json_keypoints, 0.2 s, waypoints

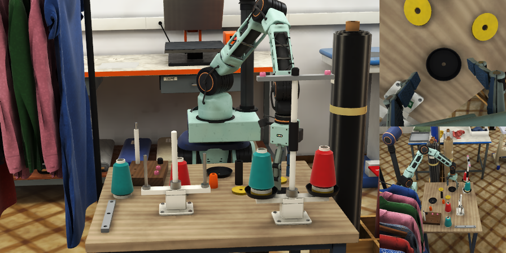R 501 177 58, -1 0 -100, -86 51 1, 110. Base. Camera 2078 -131 656, -97 2 -26, 2 100 -2
{"arm": {"points": [502.4, 177.5, 177.5, 557.0, 144.3, 56.9, 444.8, 210.0, 58.1]}, "base": [0.0, 0.0, 0.000]}

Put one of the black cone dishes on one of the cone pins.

{"arm": {"points": [500.1, 180.8, 175.5, 555.3, 148.7, 54.9, 442.7, 213.7, 56.1]}, "base": [-0.4, 0.2, 0.000]}
